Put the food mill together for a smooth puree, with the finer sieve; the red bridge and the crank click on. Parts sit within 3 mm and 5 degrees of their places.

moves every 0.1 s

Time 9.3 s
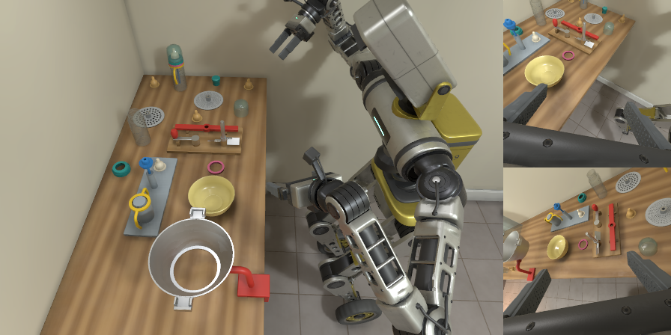C550 R519650489434564461483538591110e584670547 L524665377466562570593510536110e581676296

hold
B500500504
B500500514
B501500527
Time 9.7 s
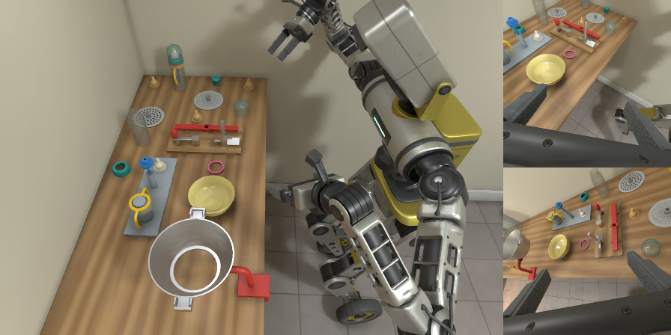C550 R517650486435564459480538590110e582670547 L526665374464563569592510538110e583676295

R500500499 L500500499 B502500540
R499500499 L500500499 B502500552
B502500561
R500500499 B502500568
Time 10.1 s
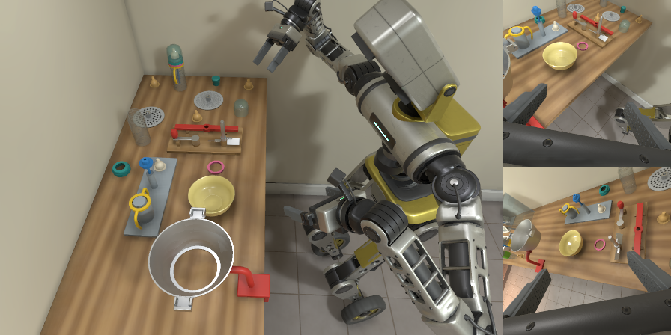C550 R507650469443564449466538586110e563670540 L534665360453562563584510553110e601676292

B503500573
B503500575
B503500573
L501500500 B502501570
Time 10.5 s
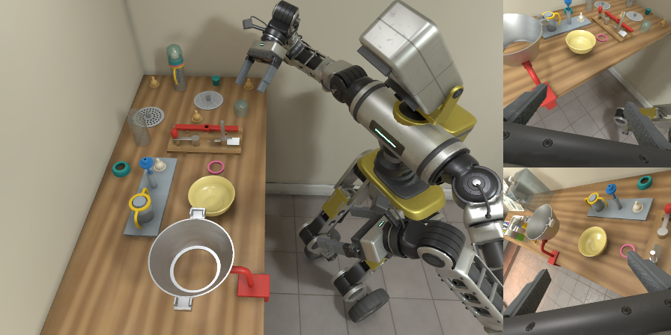C550 R497650444456564438448538576110e536669526 L548665344441562551570510570110e629676293

B502501564
B502500555
B501500545
L499500501 B501500533
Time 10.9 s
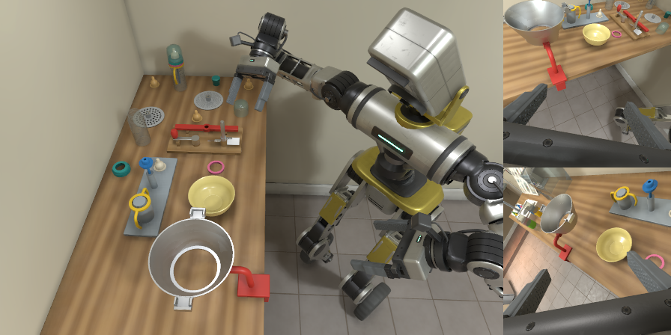C550 R495650425466564431436538567110e519669511 L560665334433562541558510581110e650676297

R500499501 B501500519
R500500501 L499500500
R500500502
hold
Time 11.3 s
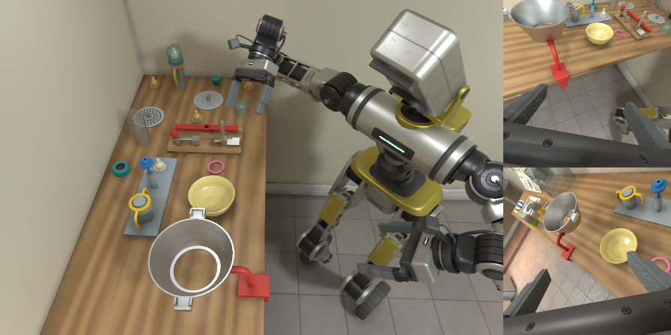C550 R494650423467564431435538566110e515670508 L561665333433562539557510582110e654676298

R500500500 L500500500
hold
hold
R497505508500501500460
R493511517501502499460
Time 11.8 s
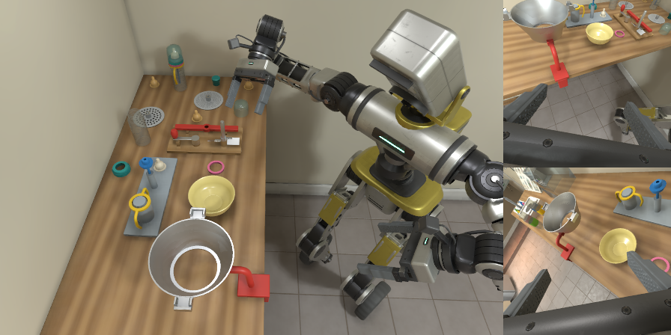C550 R494651424467564431435538566104e516672508 L562665333433562539557509582110e653676298

R489518529502505498460
R485524538504509497472
R483527542506513496500
R483528544507516496500e521520507
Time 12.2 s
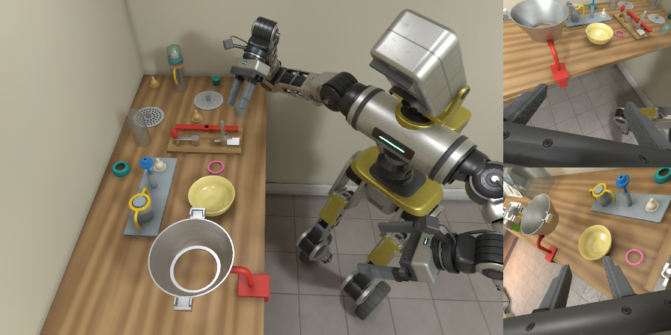C550 R488661439462569439445537575046e520686506 L561665333433562539557510582110e653676298

R483528545508517496500e528512515
R483529546508517495500e531506517
R483528546508516495500e533502518
R483528546507516495500e534497519
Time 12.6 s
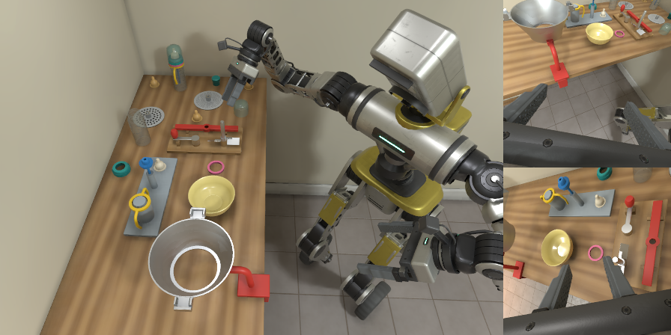C550 R481673459454578457468531590046e534690513 L561665333433562540557509582110e653676298

R484527545507517496500e533493518
R484527546508517496500e526495512
R484527546508516495500e517499506
R484527545507516495500e513501504
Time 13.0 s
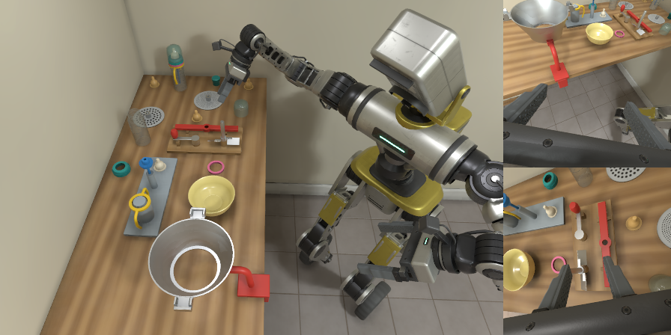C550 R474685479452585478494522597046e545688518 L562665333433562539557510582110e653676298

R485527545507516496500
R485527546507516496500
R485526546507517495500
R485526546507517495500e500499500
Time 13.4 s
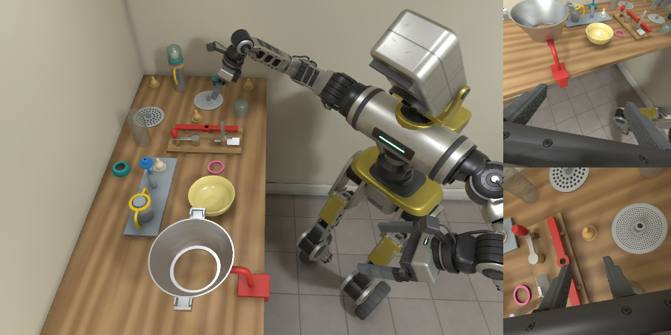C550 R467697499455590498519512597046e549688520 L561665333433562539557510582110e653676298

R485528544507516496500
R485530541507514496500
R486531533505510497500
R487531523503506499500
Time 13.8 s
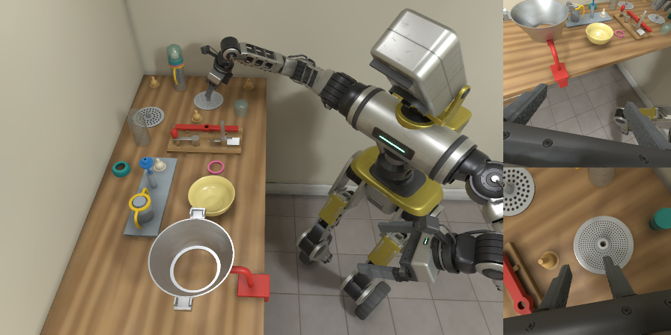C550 R461709517462592515539501592046e548687520 L561665333433562539557510582110e654676298

R490525513
R493517505
R496509501500500500500
hold
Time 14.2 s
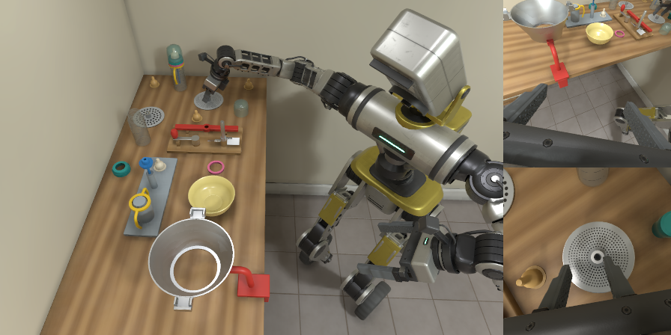C550 R458718521463591517541500591046e547688519 L561665333433562539557509582110e654676298

hold
hold
Re499505498
Re497514493
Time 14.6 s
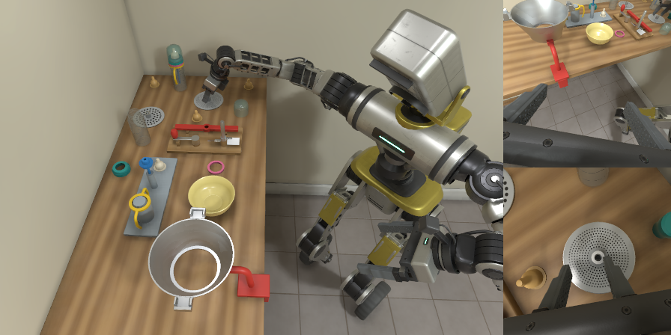C550 R458718521463591517541500591046e547689519 L562665333433562539557510582110e653676298

Re494520488
Re493521486
Re492520485
Re491519484
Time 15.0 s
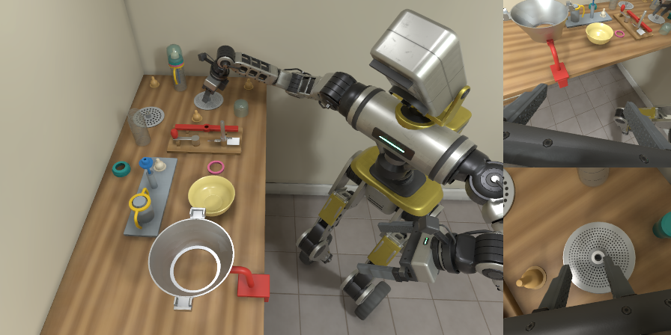C550 R458718521463591516541500591046e544697513 L561665333433562539557509582110e653676298

Re491519483
Re490518483
R500500499e490515483
Re494509489
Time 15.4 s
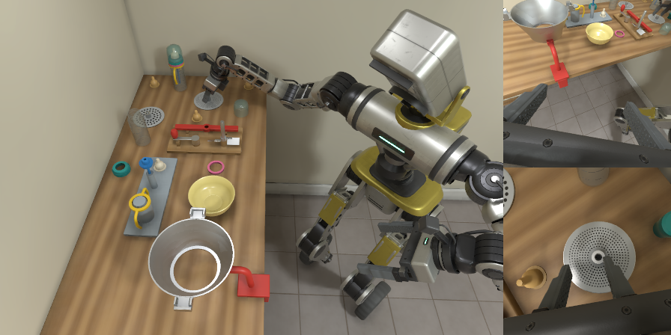C550 R458717521463591516541500591046e540705506 L561665333433562539557509582110e653676298

hold
hold
hold
R502498506500501500500e503495506
R504497512500502500500e507491511
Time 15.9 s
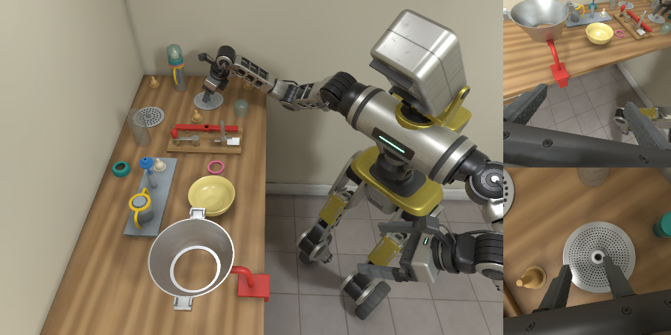C550 R459717521463591517541500591046e540705506 L561665333433562539557509582110e653676298

R502501512500503500500e507492510
R499508509500503500500e505495506
R496513506e505496505
R496514503e504498503
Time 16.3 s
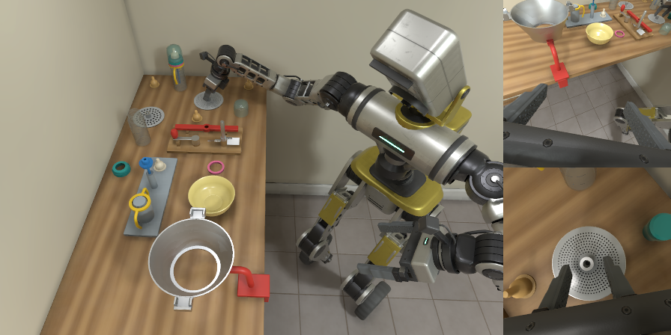C550 R458720526464592518545500589046e543702509 L561665333433562539557509582110e653676298

R497510502
R498506501
R499503500
hold
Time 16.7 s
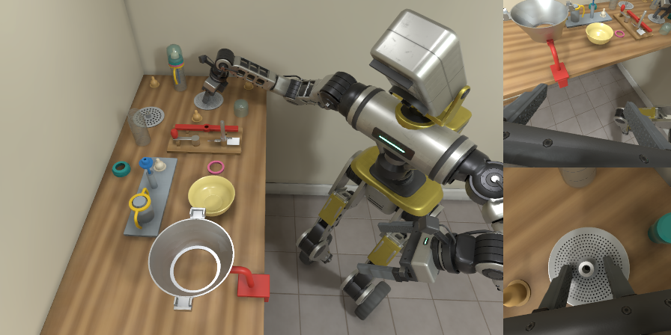C550 R457723526464591518545500590046e543702509 L561665333433562539557510582110e653676298

hold
R500500500500500500460
R500500500500500500460
R500500500500500500460
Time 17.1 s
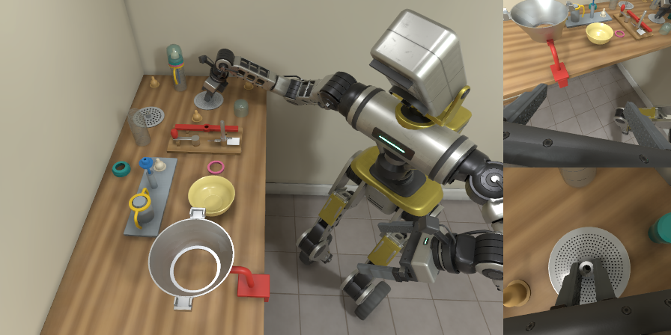C550 R457723526464591518545500589018e543702509 L561665333433562539557509582110e653676298

R500500500500500500482
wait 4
R500498500 L500498500
R500492500e500492500 L500493500e500493500
R500484500e500484500 L500485500e501484500
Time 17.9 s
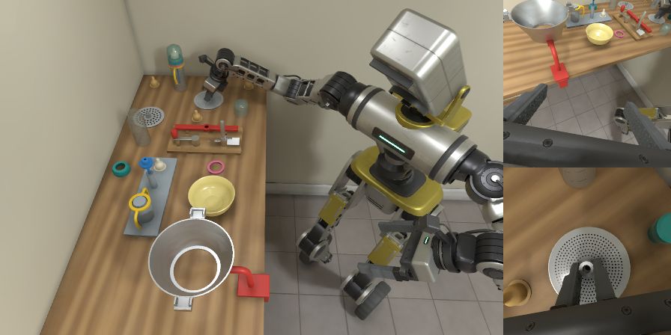C550 R457722526464592518545500589018e543701509 L561664333433563539557509582110e653675298

R500477500e500478501 L500478500e499479500
R500473500e499477501 L500473500e497477499
R500474500e499477501 L500474500e497477499
R500479500e500479500 L500479500e500479500
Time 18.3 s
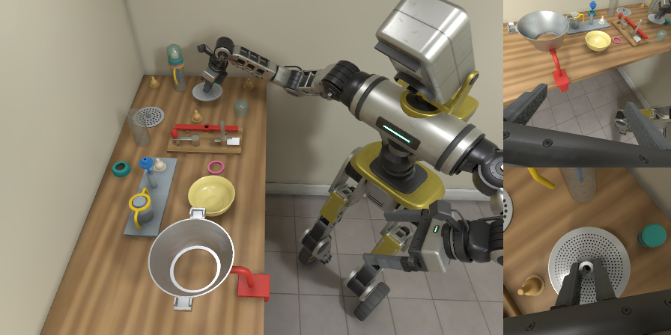C550 R457711526464591518545500590018e542691510 L561653333433562539557509582110e652665298

R500480500e501480500 L500481500e501480500
R500480500e500480500 L500481500e501480500
R500480500e500480500 L500480500e501480500
R500481500e501480500 L500481500e501480500
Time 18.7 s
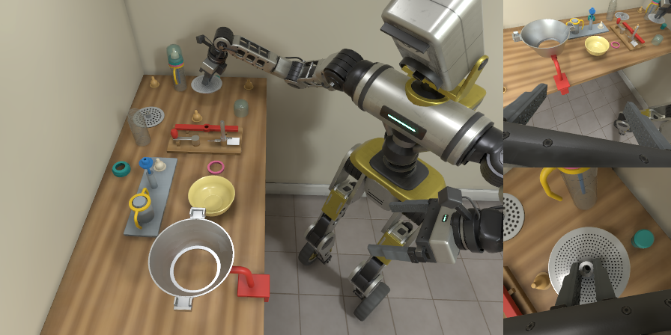C550 R457702526464591518545500590018e542682510 L561644333433562539557509582110e652656298

R500485500e502482499 L500485500e503482501
R501492500e502489499 L500492500e504488502
Le501497501
hold
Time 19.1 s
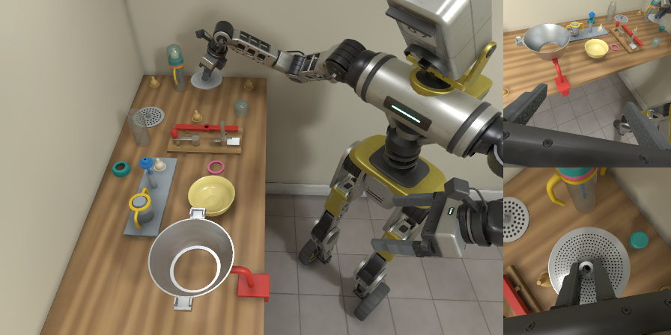C550 R458698526464592518545500589018e543677509 L561640333433562539557510582110e653651298

R499499500
hold
hold
R500497494e502498502
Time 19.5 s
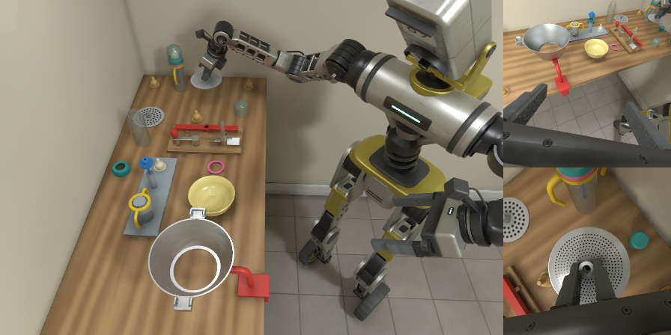C550 R457698526464591518545500589018e543677509 L561640333433563539557510582110e653651298

R501495485501500501500e504495506
R501492472502499502500e504497504
R501489461501498503500e502501500
R501487455501497505500e502496503
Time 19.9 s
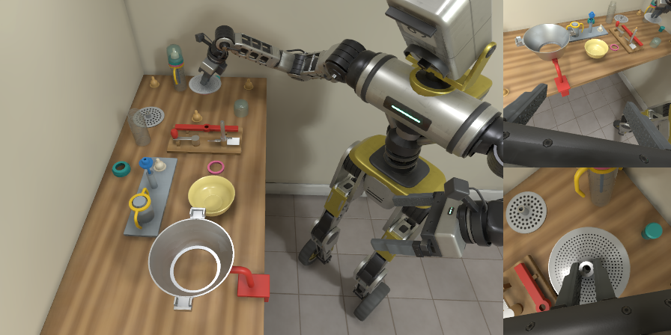C550 R458694512460590519543500590018e544676510 L561640333433562539557509582110e653651298

R501487452502495505500e501493506
R501487451502492505500
R501487451502491506500
R501486450502491507500
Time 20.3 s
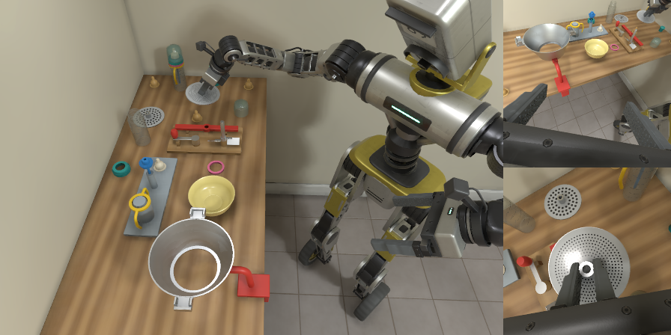C550 R458689491450585518533499595018e543674512 L561640333433563539557509582110e653651298

R501486450501492506500
R500486450501492506500
R500486450501491506500
R501487450501490505500
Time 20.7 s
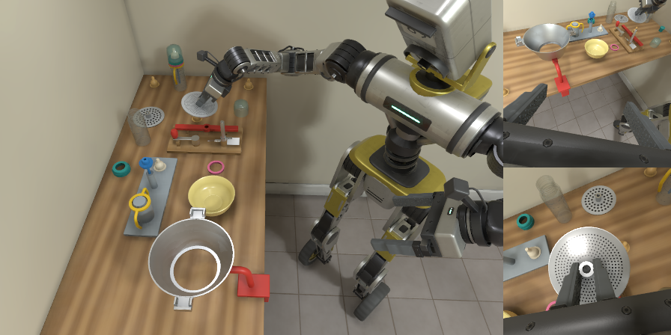C550 R458683469441579513520500598018e536672510 L561640333433563539557510582110e653651298

R502487450501490505500
R501487449500490505500
R501487448500489504500
R502489451500489502500
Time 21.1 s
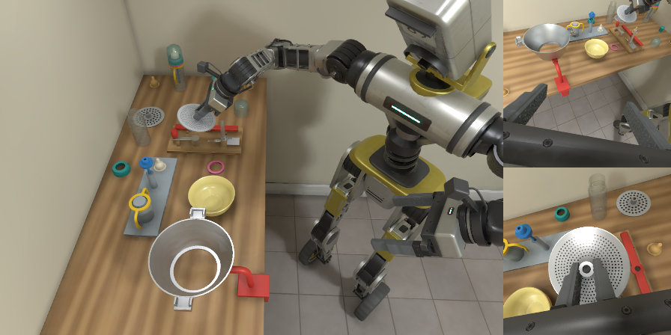C550 R459678447434575504505499600018e523663508 L561640333433563539557510582110e653651298

R502490455499489501500e471469489
R501490459499490501500e474472487
R501492465499491501500e480488484
R501493468499492500500e484509478
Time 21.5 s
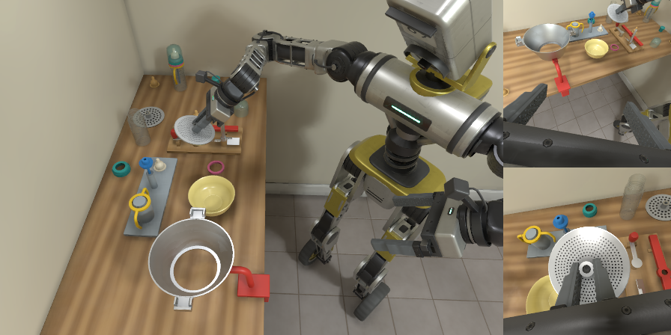C550 R460674431434575495491500600018e512652502 L561640333433562539557510582110e653651298

R502493467500491500500
R502492460500489499500
R503491452500487498500
R504490447501485498500e479509456
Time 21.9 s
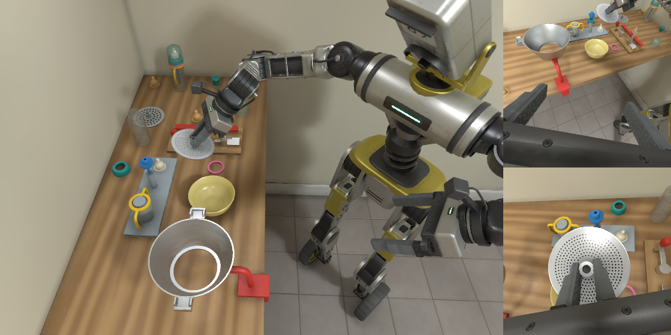C550 R461671412437576484474500597018e505661487 L561640333433563539557510582110e653651298

R505490447501484497500e481501457
R505491448501484496500
R505492448501484495500
R505493448502483495500
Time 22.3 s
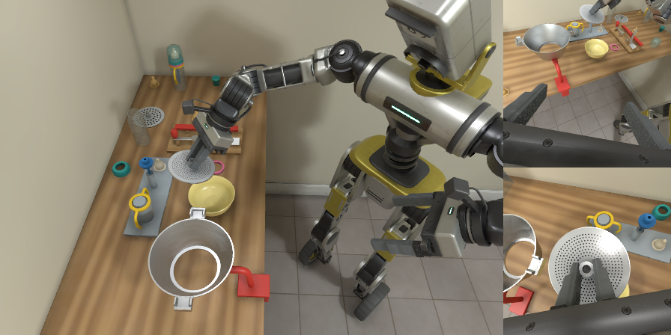C550 R462667389448581472452500588018e497662468 L561640333433563539557510582110e653651298

R506494448503483495500
R506496449503483496500
R507498449504482495500
R506500450504483495500
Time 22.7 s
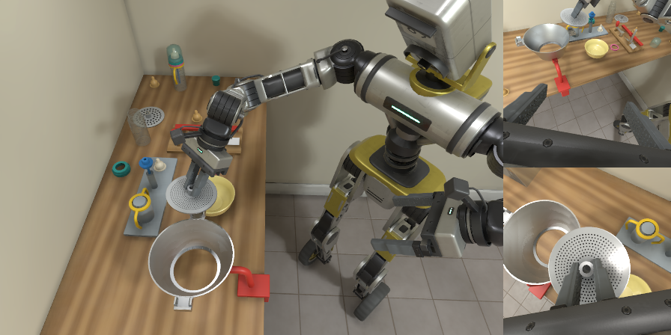C550 R465666367463586465430499572018e495659448 L561640333433563539557510582110e653651298

R506502450504484496500
R506505451504485496500
R506507452504487497500
R505510457503491498500
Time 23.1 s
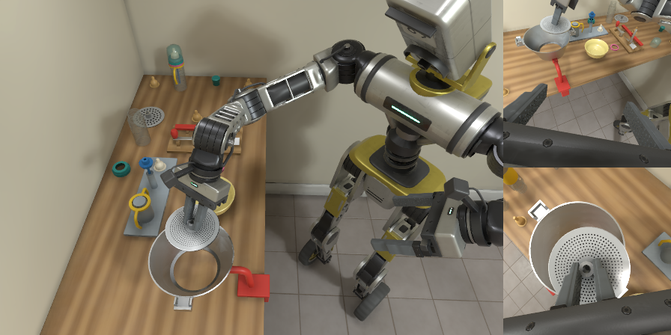C550 R467669345476590465417499555018e497653429 L561640333433563539557510582110e653651298

R504512464502494498500
R502514476501497499500
R500513488 L500500500
R499509496
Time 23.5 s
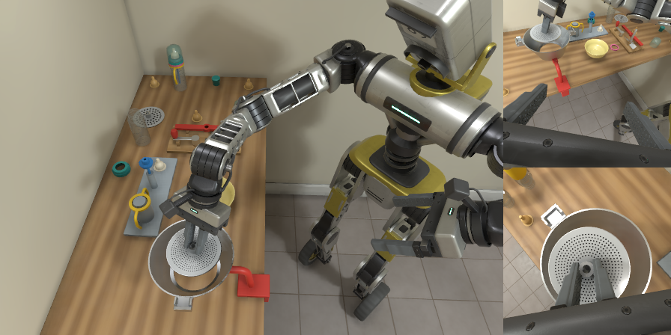C550 R468674336478591465414500552018e500650419 L561640333433562539557510582110e653651298

hold
hold
hold
R498510501
R497522502
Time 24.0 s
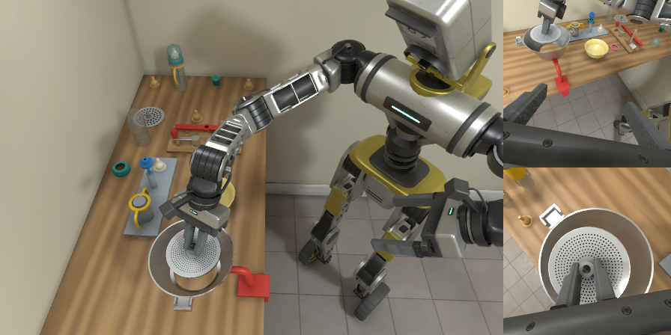C550 R468676336478591465415500552018e501652419 L561640333433562539557510582110e653651298

R495535502
R495543501500500499500
R498540501e506520502
R500531501
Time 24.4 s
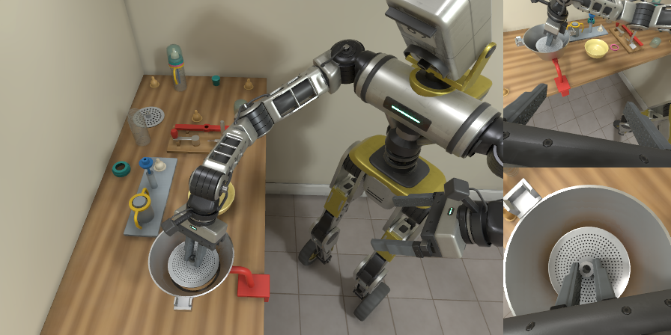C550 R466693337479592465415501552018e502659421 L561640333433563539557509582110e653651298

R501520500
R500512500
R500506500
hold
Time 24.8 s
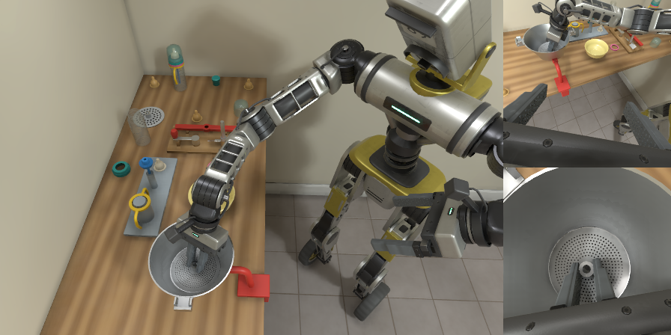C550 R466699337479591465415500552018e503662422 L561640333433562539557510582110e653651298

R500501501
hold
R500501501501500500528
hold
R500501500
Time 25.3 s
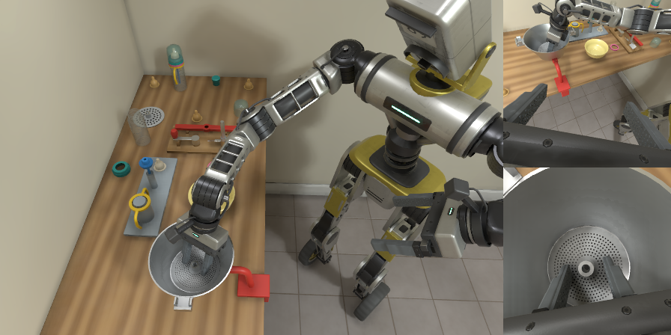C550 R466699337479592466415500552046e503662422 L561640333433562539557509582110e653651298

hold
R500498500
R500489500
R499477500
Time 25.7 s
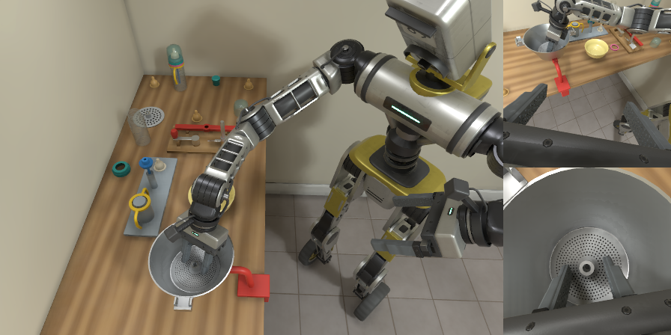C550 R466696337479592466415500552046e503662422 L561640333433562539557509582110e653651298

R500463501
R500453504500502500497
R500452517500505500500
R500459531500509501500
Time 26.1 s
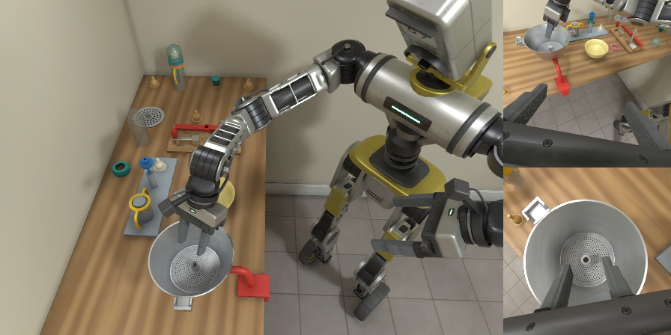C550 R466677342477591467418500557043e500654423 L561640333433562539557509582110e653651298

R500472545500512501500
R500484552500514500500e491511537
R500494556499515500500e491509544
R500499558500516501500e491503551
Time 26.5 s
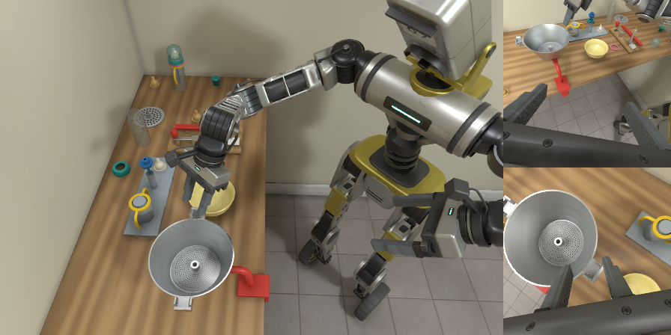C550 R466670364469590471431499573043e495656439 L561640333433562540557509582110e653651298

R501503559500516501500e492495556
R503506558500515500500e497496555
R504508558500515500500
R505509557500516500500
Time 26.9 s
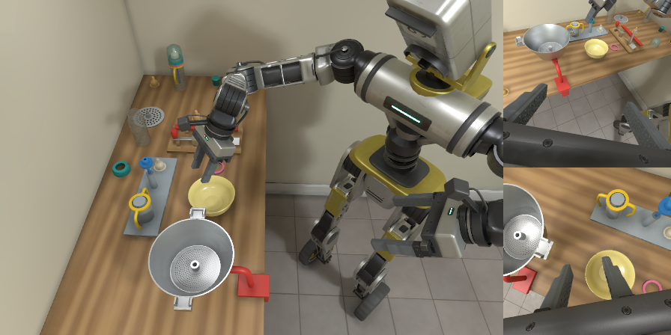C550 R468672389461590479450499587043e494655462 L561640333433562540557509582110e653651298

R506510557500516500500
R508510557500515500500
R509511557500515500500
R510512557500516500500
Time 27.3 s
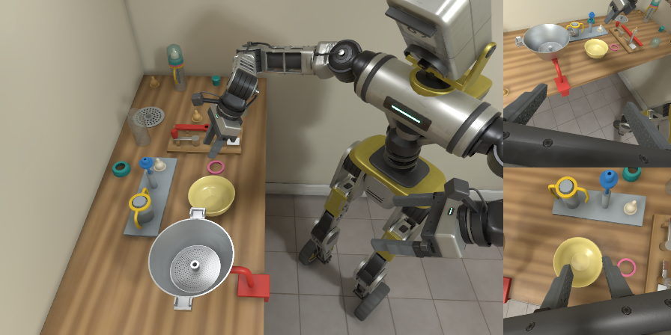C550 R471676414457589488471499596043e500652485 L561640333433562540557509582110e653651298

R512513556500516501500
R514514554500515501500
R515514554500515500500
R514514554500515500500e541424533
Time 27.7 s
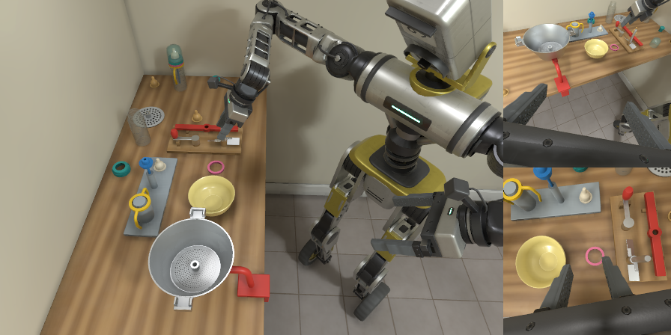C550 R478682438454589498494499600043e514630508 L561640333433562540557509582110e653651298

R514515553500514501500e541434519
R513515550500511501500e540448512
R509514542500507500500e533463508
R505512531
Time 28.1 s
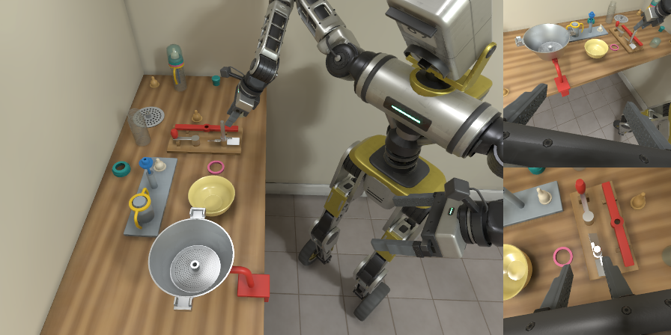C550 R483688457453588504508500600043e531607514 L561640333433562539557509582110e653651298

R500512517500501499500
R497512506
R497508501
hold
